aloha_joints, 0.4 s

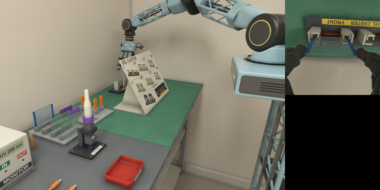R joints 48 71 42 55 -42 68 -100, 826 -454 139, 1 3 -100, 5 100 3, 95, tips 0 -62 176, 30 95 176, 0 56 178, -30 95 176. Torso joints 648. Base. Camera 245 932 468, 30 -89 -34, -94 -33 3
[0.846, 1.232, 0.739, 0.957, -0.725, 1.180, -1.738, 0.62, 0.000, -0.062, 0.176, 0.030, 0.095, 0.176, 0.000, 0.056, 0.178, -0.030, 0.095, 0.176, 0.648, 0.000, 0.000, 0.000]

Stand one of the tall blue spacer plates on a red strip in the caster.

[0.840, 1.259, 0.725, 0.953, -0.730, 1.151, -1.738, 0.52, 0.000, -0.053, 0.176, 0.030, 0.095, 0.177, 0.000, 0.042, 0.177, -0.030, 0.095, 0.177, 0.648, 0.000, 0.000, 0.000]
